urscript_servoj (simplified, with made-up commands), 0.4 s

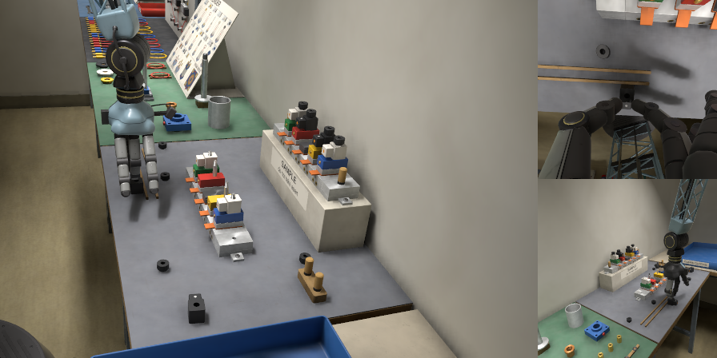R joints 11 32 -11 134 22 16 71, 491 -161 64, 1 0 -100, -39 -92 0, 14, tips 0 -20 175, 30 123 158, 0 17 177, -30 122 159. Torso joints 529. Camera -73 -1199 681, 62 63 -47, 74 -66 9
servoj([0.1851, 0.5538, -0.1961, 2.3314, 0.3869, 0.2798, 1.2413])
rq_move(232)
set_thumb([0.000, -0.020, 0.175])
set_index([0.030, 0.123, 0.158])
set_middle([0.000, 0.017, 0.177])
set_ring([-0.030, 0.122, 0.159])
set_torso([0.529])

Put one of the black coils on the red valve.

servoj([0.2039, 0.5797, -0.1750, 2.3300, 0.3989, 0.2531, 1.2288])
rq_move(224)
set_thumb([0.000, -0.022, 0.176])
set_index([0.030, 0.125, 0.157])
set_middle([0.000, 0.020, 0.179])
set_ring([-0.030, 0.125, 0.157])
